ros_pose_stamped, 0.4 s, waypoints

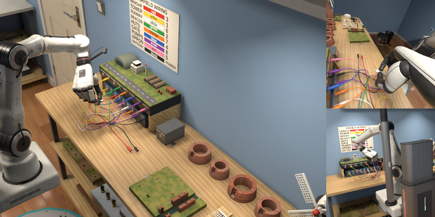R 493 89 159, 24 -24 -94, -68 -74 1, 0, tips 25 52 154, 27 78 157, 9 64 89, -14 61 80, -31 60 72. Base. Camera -134 -1266 1181, 48 65 -59, 80 -60 0
pose: {position: {x: 0.4931, y: 0.0888, z: 0.1589}, orientation: {x: 0.919, y: -0.357, z: 0.156, w: 0.068}}
gripper: {position: 0.0000}
thumb: {thumb_x: 0.0250, thumb_y: 0.0523, thumb_z: 0.1541}
index: {index_x: 0.0272, index_y: 0.0775, index_z: 0.1567}
middle: {middle_x: 0.0091, middle_y: 0.0643, middle_z: 0.0888}
ring: {ring_x: -0.0140, ring_y: 0.0611, ring_z: 0.0797}
little: {little_x: -0.0311, little_y: 0.0596, little_z: 0.0723}
base: {forward: 0.0000, left: 0.0000, turn_left: 0.000}

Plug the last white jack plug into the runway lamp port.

pose: {position: {x: 0.5539, y: 0.2059, z: 0.1487}, orientation: {x: 0.977, y: -0.119, z: 0.176, w: 0.025}}
gripper: {position: 0.0005}
thumb: {thumb_x: 0.0258, thumb_y: 0.0610, thumb_z: 0.1502}
index: {index_x: 0.0282, index_y: 0.0696, index_z: 0.1526}
middle: {middle_x: 0.0092, middle_y: 0.0635, middle_z: 0.0894}
ring: {ring_x: -0.0142, ring_y: 0.0615, ring_z: 0.0794}
little: {little_x: -0.0303, little_y: 0.0589, little_z: 0.0723}
base: {forward: 0.0001, left: 0.0001, turn_left: 0.000}
